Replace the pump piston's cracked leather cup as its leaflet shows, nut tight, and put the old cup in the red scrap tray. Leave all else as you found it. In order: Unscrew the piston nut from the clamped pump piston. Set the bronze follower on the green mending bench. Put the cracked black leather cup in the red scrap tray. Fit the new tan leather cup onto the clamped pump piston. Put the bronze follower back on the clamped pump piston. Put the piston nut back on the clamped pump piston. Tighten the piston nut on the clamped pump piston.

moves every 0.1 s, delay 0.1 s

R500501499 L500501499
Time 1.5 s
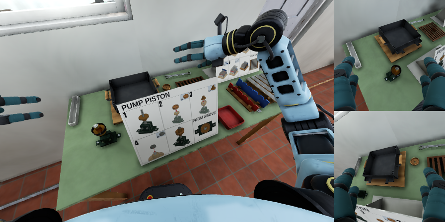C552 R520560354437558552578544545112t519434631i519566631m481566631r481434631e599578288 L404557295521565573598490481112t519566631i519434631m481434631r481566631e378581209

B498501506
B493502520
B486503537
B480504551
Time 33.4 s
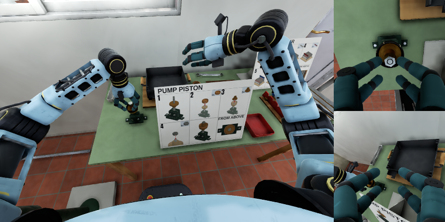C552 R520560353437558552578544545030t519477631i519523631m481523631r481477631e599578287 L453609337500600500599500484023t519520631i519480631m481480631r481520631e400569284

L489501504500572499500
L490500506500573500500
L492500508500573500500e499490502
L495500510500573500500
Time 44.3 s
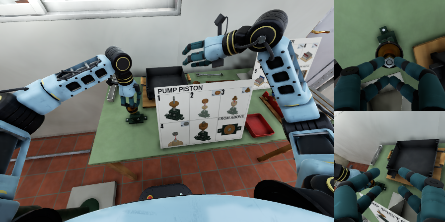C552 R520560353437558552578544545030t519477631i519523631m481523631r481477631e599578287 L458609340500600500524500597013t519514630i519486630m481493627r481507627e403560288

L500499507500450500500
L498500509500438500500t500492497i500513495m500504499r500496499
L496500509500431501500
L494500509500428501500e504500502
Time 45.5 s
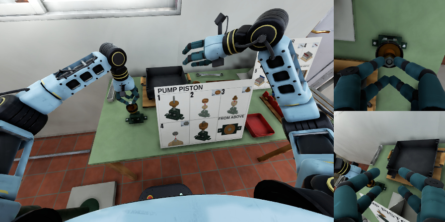C552 R520559353437558552578544545030t519477631i519523631m481523631r481477631e599578287 L452608346501600500408500460012t519514630i519486630m481493628r481506628e403563287

L492500491500428500500e492504494
L494500489500427500500e491503493
L496500488500427500500
L498499488500427500500
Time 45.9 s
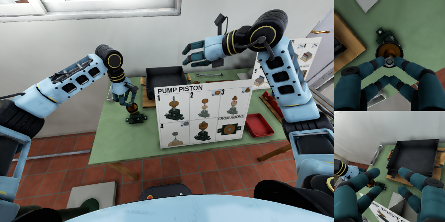C552 R520560353437558552578544545030t519477631i519523631m481523631r481477631e599578287 L450608343500600500468500405012t519514630i519486630m481493628r481506628e400565285

L500499488500428500500
L503500488500428500500
L505500489500428499500e498504498
L507500490500427499500
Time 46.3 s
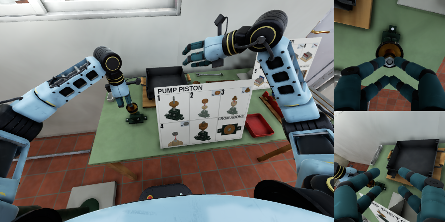C552 R520560353437558552578544545030t519477631i519523631m481523631r481477631e599578287 L450608339500600500548500413012t519514630i519486630m481493628r481506628e399567284

L508499492500427500500
L510500494500427500500
L511500496500427500500
L511500498500430500500t500494498i500509497m500503499r500497499
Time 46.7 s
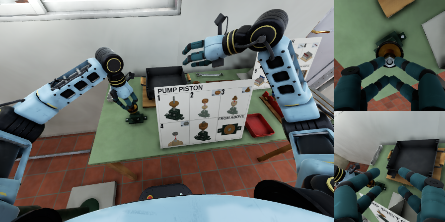C552 R520560353437558552578544545030t519477631i519523631m481523631r481477631e598578287 L453608337500600500597500477012t519514630i519486630m481493628r481506628e400569284

L508500499500445500500t500498499i500503499m500501499r500499499
L506499500500462500500t500501500i500499500m500499500r500501500
L503500499500480500500t500503500i500497500m500497500r500503500
Lt500504500i500496500m500496500r500504500
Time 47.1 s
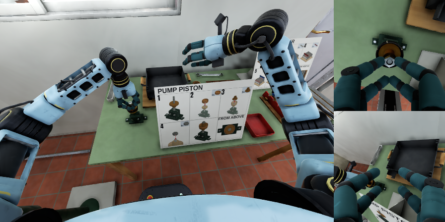C552 R520560353437558552578544545030t519477631i519523631m481523631r481477631e599578287 L456608337500600500593500537015t519516631i519485631m481492628r481507628e403571285

Lm500496500r500504500
Lm500494501r500506501
Li500498500m500493502r500507502
Lm500493502r500507502
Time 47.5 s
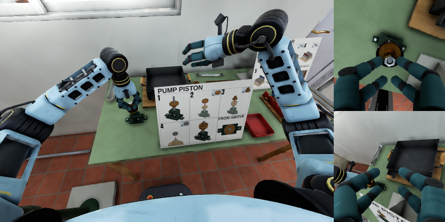C552 R520560353437558552578544545030t519477631i519523631m481523631r481477631e599578287 L456608337500600500591500541022t519519631i519481631m481487628r481513628e403571285

L499500499501508500500r500506502e497496499
L496500498501523500500t500501500m500496501
L493501498500542500500
L490501498500558500500m500498501
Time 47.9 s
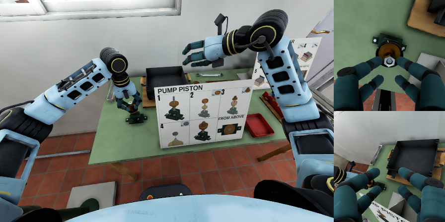C552 R520560353437558552578544545030t519477631i519523631m481523631r481477631e599578287 L455608337500600500596500527024t519520631i519480631m481481630r481519631e402570285

L489501500500569500500
L488500502500574500500r500501500
L489500505500576500500e494489499
L490500507500576500500
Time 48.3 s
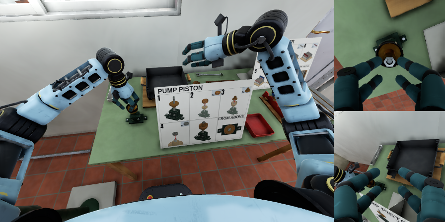C552 R520560353437558552578544545030t519477631i519523631m481523631r481477631e599578287 L452608337500600500588500452024t519520631i519480631m481480631r481520631e399568284

L493501509500577500500
L495501510500577500500
L498501511500577500500
L500500511500576500500
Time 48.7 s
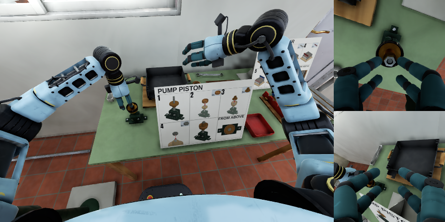C552 R520560353437558552578544545030t519477631i519523631m481523631r481477631e599578287 L449608341500600500519500402024t519520631i519480631m481480631r481520631e399565284

L503500511500576500500e507492506
L505500510500577500500e508493506
L507501509500577500500e509492507
L510501507500577500500
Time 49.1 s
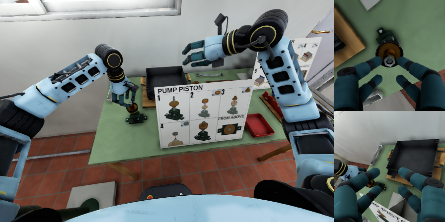C552 R520560353437558552578544545030t519477631i519523631m481523631r481477631e599578287 L450608344500600500436500423024t519520631i519480631m481480631r481520631e402563287

L511501504501577500500
L512500501501577500500
L512501499500576500500
L511500497500576500500e506496504
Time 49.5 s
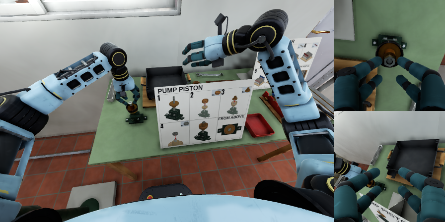C552 R520560353437558552578544545030t519477631i519523631m481523631r481477631e599578287 L454608346500600500400500500024t519520631i519480631m481480631r481520631e405562288

L510500496500566500500t500496500i500504500m500505500r500496500e503495502
L507500495500549500500
L504501496500529500500t500496500i500504500m500505500r500496500
L502501497500514500500t500501500i500501500m500501500r500499500
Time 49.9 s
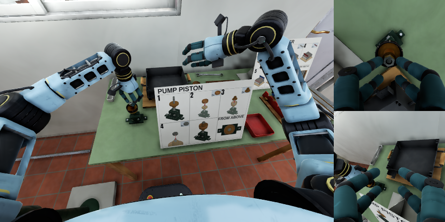C552 R520560353437558552578544545030t519477631i519523631m481523631r481477631e599578287 L457608345500600500424500565018t519517631i519483631m481483631r481517631e406561289

Lt500497499i500506498m500506498r500495498
Lt500496499i500507498m500506498r500494498
Lm500506498
hold
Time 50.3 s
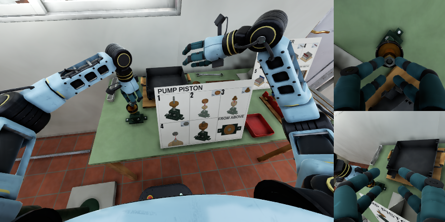C552 R520560353437558552578544545030t519477631i519523631m481523631r481477631e599578287 L457608345500600500430500571014t519515630i519485630m481489630r481512629e406561289

Lt500497499i500506498
Lr500498500
L499501499m500501500
Lr500499500
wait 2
L497501501500485500500
L495501502500468500500
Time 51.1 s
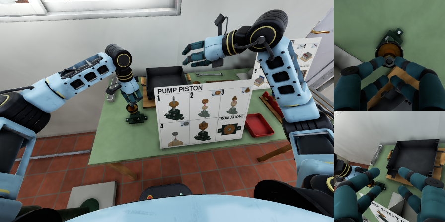C552 R520560353437558552578544545030t519477631i519523631m481523631r481477631e599578287 L457608345500600500429500570013t519515630i519485631m481491629r481509629e406561289

L492501503500448500500
L489501503500435500500
L488500502501428500500e495502497
L487500499501425500500e492502495
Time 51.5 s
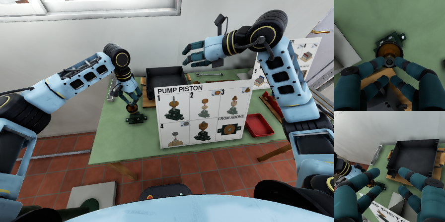C552 R520560353437558552578544545030t519477631i519523631m481523631r481477631e599578287 L455608346500600500402500519014t519515630i519485631m481491629r481509629e405563288

L487501496500424500500e491500495
L488501494500423500500e491503494
L490501491500423500500e491504494
L492500489500423500500
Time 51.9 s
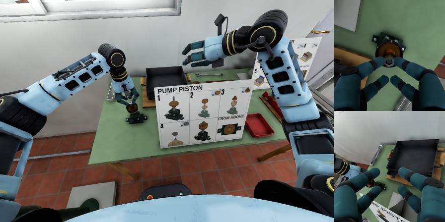C552 R520560353437558552578544545030t519477631i519523631m481523631r481477631e599578287 L451608345500600500422500437013t519515630i519485631m481491629r481509629e402563287

L494500488500423500500
L497501487500423500500
L499501487500423500500
L502501487500423500500e496506496
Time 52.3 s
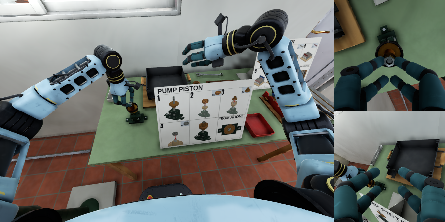C552 R520560353437558552578544545030t519477631i519523631m481523631r481477631e599578287 L449608341500600500500500400014t519515630i519485630m481491629r481509629e399566284

L505500488500423500500e498505497
L507500490500426500500e500504499
L506501493500441500500
L505501495500460500500
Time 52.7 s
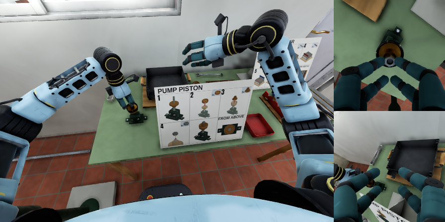C552 R520560353437558552578544545030t519477631i519523631m481523631r481477631e599578287 L451608338500600500576500435014t519515630i519486630m481491629r481509629e399567284

L503500497500479500500
L501498498
L500497499
L500495499
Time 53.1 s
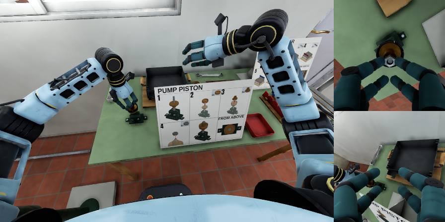C552 R520560353437558552578544545030t519477631i519523631m481523631r481477631e599578287 L452608337500600500590500456013t519515630i519486630m481491629r481509629e399568284

L500494499
L500494499
L500494499
L500495499
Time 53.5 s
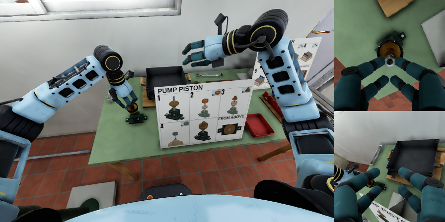C552 R520560353437558552578544545030t519477631i519523631m481523631r481477631e599578287 L452606337500600500590500457013t519515630i519486630m481491629r481509629e399567284

hold
hold
hold
hold
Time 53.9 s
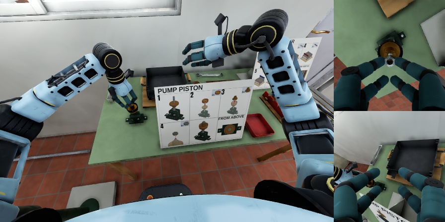C552 R520560353437558552578544545030t519477631i519523631m481523631r481477631e599578287 L452604337500600500590500456013t519515630i519486630m481491629r481509629e399566284

R495500498501500499500 L499498499
R489500497502499497500 L498495499501499500500
R478499496503499493500 L491492500504498500500
R468499495504498490500 L482491501508496500500
R455498493506498487500 L469493502513493500500
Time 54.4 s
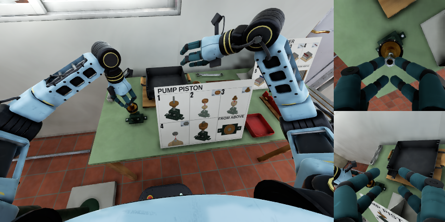C552 R515560353439560553579539547030t519477631i519523631m481523631r481477631e595576291 L450603337500600502591501458013t519515630i519486630m481491629r481509629e397566283

R444498491507497484500 L458496503517490501500
R437498490508497482500 L449500505521487501500
R435499489508497481500 L444502506524486501500
R435503489507498482500 L441504507525486502500
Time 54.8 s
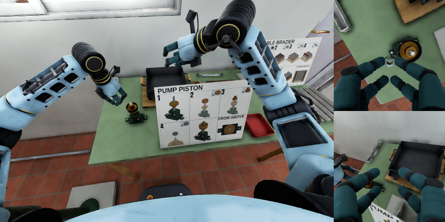C552 R498559351449566555583521551030t519477631i519523631m481523631r481477631e580570302 L436601340498598522595509470013t519515630i519486630m481491629r481509629e385566271

R437508488506499484500e439480519 L441504507525486502500e467494450
R439514488503502488500 L446505506523487502500
R442520488501504491500 L454504505521489501500
R446527489499506494500 L466504504516492501500
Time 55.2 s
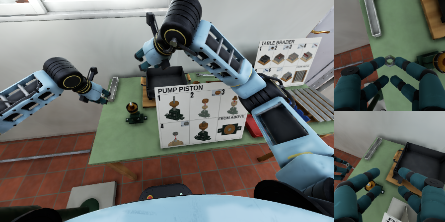C552 R477562348462571559585503552030t519477631i519523631m481523631r481477631e560564308 L418603343491588547598516489013t519515630i519486630m481491629r481509629e376565256

R451533489497507496500 L476502502511494501500
R458539490497506498500 L487501501
R465543492497505499500
R473547494e478519493
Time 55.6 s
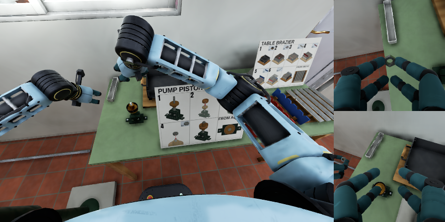C552 R463571345469574559589500546030t519477631i519523631m481523631r481477631e548563308 L410603345487582556598518497013t519515630i519486630m481491629r481509629e374564251

R480548496499502500500
R487547497
R491543497 L501501499501500500500
R495536498
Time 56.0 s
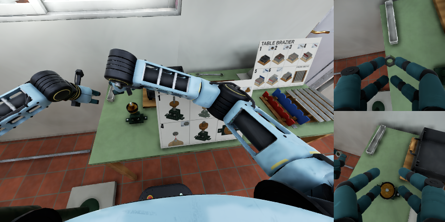C552 R454587344472576559590499543030t519477631i519523631m481523631r481477631e542569306 L409603345487581557598518498013t519515630i519486630m481491629r481509629e374564250

R498528498
R500519499 L501500499
R500512499
hold
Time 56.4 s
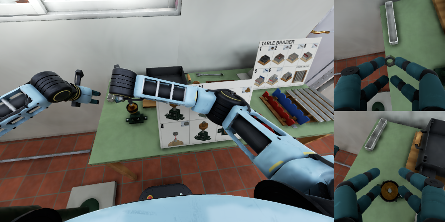C552 R453597344472576559590500544030t519477631i519523631m481523631r481477631e543574304 L409603345487581557598518498013t519515630i519486630m481491629r481509629e374564250

hold
hold
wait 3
R502500499
L502500500
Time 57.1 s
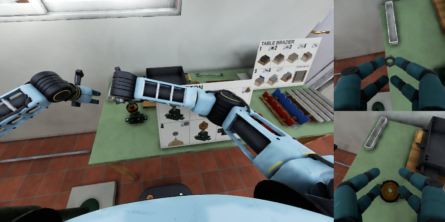C552 R453598344472576559590500544030t519477631i519523631m481523631r481477631e543574304 L409603345487581557598518498013t519515630i519486630m481491629r481509629e374564250

hold
hold
L501501499
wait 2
R501503499
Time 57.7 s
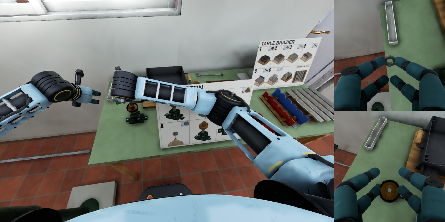C552 R453598344472576559590500544030t519477631i519523631m481523631r481477631e543574304 L410603345487581557598518498013t519515630i519486630m481491629r481509629e374564250

R501507499
R501513499
R501517500
R501518500e503502500
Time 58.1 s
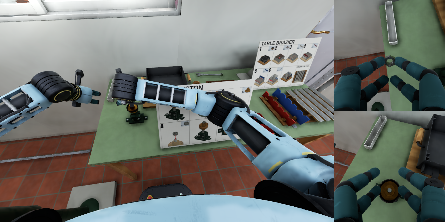C552 R453601344472576559590500544030t519477631i519523631m481523631r481477631e543575304 L410603345487581557598518498013t519515630i519486630m481491629r481509629e374564250

R501518499e504499501
R501516499e503499501
R501514499
R501511499
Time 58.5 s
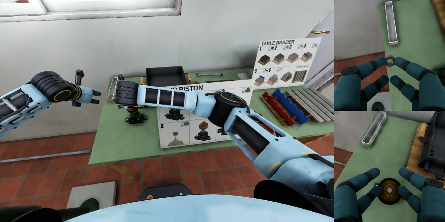C552 R453606344472576559590500543030t519477631i519523631m481523631r481477631e544575304 L410603345487581557598518498013t519515630i519486630m481491629r481509629e374564250

R501508499
R501505499
hold
hold
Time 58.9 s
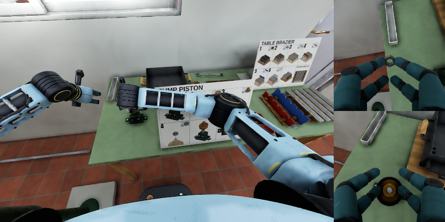C552 R453609344472576559590500544030t519477631i519523631m481523631r481477631e544576304 L410603345487581557598518498013t519515630i519486630m481491629r481509629e374564250

hold
Rt500505500i500495500m500495500r500505500
hold
Rt500505500i500495500m500495500r500505500
Rt500505500i500495500m500495500r500505500
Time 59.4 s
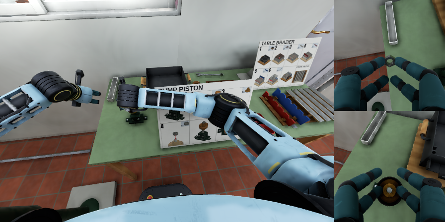C552 R453609344472576559590500544021t519481631i519519631m481519631r481481631e544576304 L410603345487581557598518498013t519515630i519486630m481491629r481509629e374564250

Rt500503499i500495498m500495498r500505498
Rt500505498i500491497m500490497r500510497
Rt500506497i500489495m500487495r500513495
R501498499
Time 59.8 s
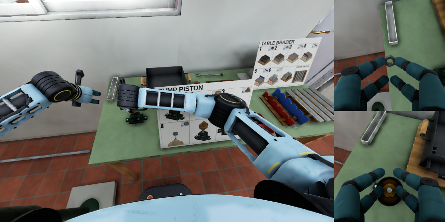C552 R453609344472576559590500544007t519487629i519511629m481517631r481483631e544576304 L410603345487581557598518498013t519515630i519486630m481491629r481509629e374564250

R501494499i500495498
R501488499t500501500
R501482499
R501477499
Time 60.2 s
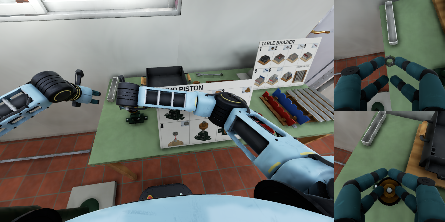C552 R453606344472576559590500544000t519490628i519506627m481517631r481483631e544575304 L410603345487581557598518498013t519515630i519486630m481491629r481509629e374564250

R500473498
R500473493
R499476485
R498483472
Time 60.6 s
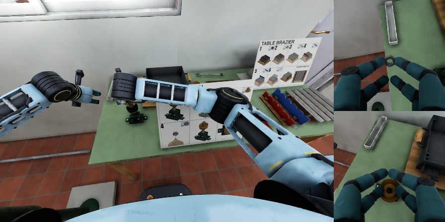C552 R453598343471576559590500544000t519490628i519506627m481517631r481483631e544572305 L410603345487581557598518498013t519515630i519486630m481491629r481509629e374564250

R497491461500499500500
R497504453500497500500
R496517450500493500500
R496532453500489500500
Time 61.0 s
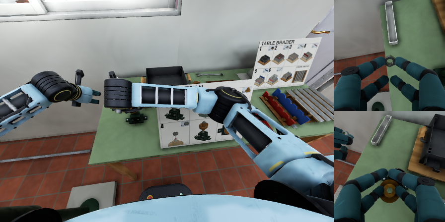C552 R451597329470575558589500546000t519490628i519506627m481517631r481483631e542572305 L410603345487581557598518498013t519515630i519486630m481491629r481509629e374564250

R496544458500485500500e510525493
R497552463499483500500
R498555468499483500500 L501500499
R499553474499485500500
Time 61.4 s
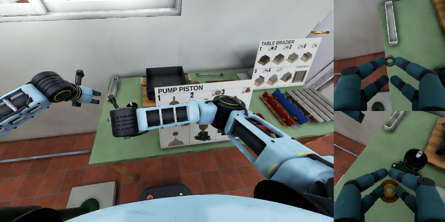C552 R450610317461575553581500559000t519490628i519506627m481517631r481483631e545578303 L410603345487581557598518498013t519515630i519486630m481491629r481509629e374564250

R499549481499489500500
R500542488499493500500
R501535493
R501525497
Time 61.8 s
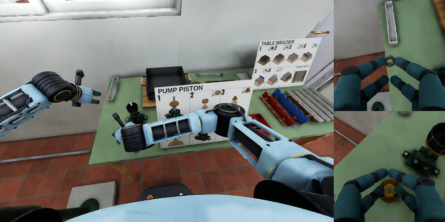C552 R449627311455576547573500569000t519490628i519506627m481517631r481483631e548586300 L410603345487581557598518498013t519515630i519486630m481491629r481509629e374564250

R501517499
hold
hold
R501501499
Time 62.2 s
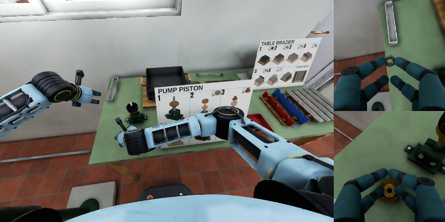C552 R449631311455576547572500569000t519490628i519506627m481517631r481483631e549587299 L410603345487581557598518498013t519515630i519486630m481491629r481509629e374564250

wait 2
R501502499
R501504499
R501508499
R501510499
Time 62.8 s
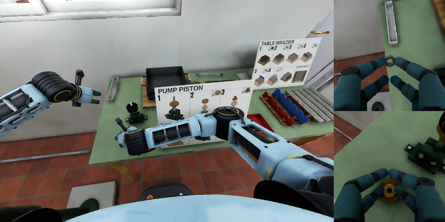C552 R449632311455576547572500569000t519490628i519506627m481517631r481483631e549588299 L410603345487581557598518498013t519515630i519486630m481491629r481509629e374564250

R501509499
R501507498
Rt500496501i500505502m500493497r500507497
Rt500490502i500513503m500502499r500498499
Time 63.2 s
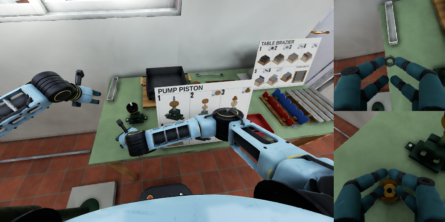C552 R449635311455576547572500569000t519490628i519506627m481517631r481483631e549588299 L410603345487581557598518498013t519515630i519486630m481491629r481509629e374564250

Rt500486502i500518504m500508500r500492500
Rt500489502i500515503m500508501r500491501
Rm500507501r500493501
Ri500505501m500503501
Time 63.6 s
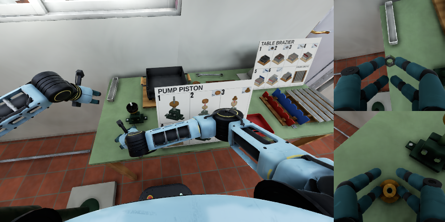C552 R449635311455576547572500569027t519477631i519521630m481522631r481478631e549588299 L410603345487581557598518498013t519515630i519486630m481491629r481509629e374564250

Rt500499500m500501500r500499500
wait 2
R500497499
R500493499
R500484500
